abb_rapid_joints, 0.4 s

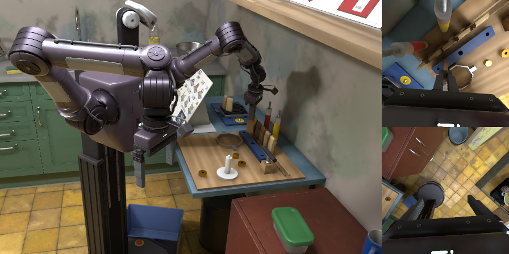R joints -5 143 24 108 -81 54 128, 405 -312 337, 0 0 -100, 0 -100 0, 110. L joints 131 4 110 110 53 31 -23, 324 533 139, 0 -1 -100, 7 -100 1, 9. Torso joints 718. Base. Camera 850 -908 842, -45 77 -46, 85 53 5
T_ROB_R: MoveAbsJ [-5.4,143.3,24.4,107.9,-80.7,54.0,127.6], vmax, fine, tool0;
T_ROB_R: g_MoveTo 110.0;
T_ROB_L: MoveAbsJ [131.4,4.3,110.3,110.3,53.5,30.9,-23.2], vmax, fine, tool0;
T_ROB_L: g_MoveTo 8.8;
Set_torso [718.0];
Set_base [0.0,0.0,0.0];

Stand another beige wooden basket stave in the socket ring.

T_ROB_L: MoveAbsJ [133.5,21.7,102.2,100.7,52.4,33.6,-15.7], vmax, fine, tool0;
T_ROB_L: g_MoveTo 0.0;
Set_base [0.0,-0.1,0.0];
